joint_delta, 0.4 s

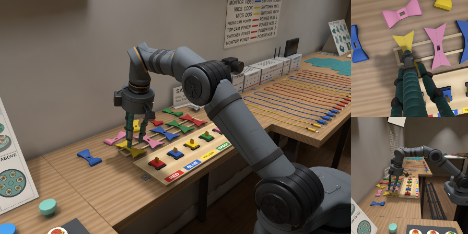R joints -75 76 44 51 -24 83 -55, 636 150 917, 25 0 -97, 50 -86 13, 38. Torso joints 632. Base. Camera -52 613 1383, 65 -63 -43, -69 -72 0

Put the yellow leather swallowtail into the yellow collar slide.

R541456524466507492505500 B500500500
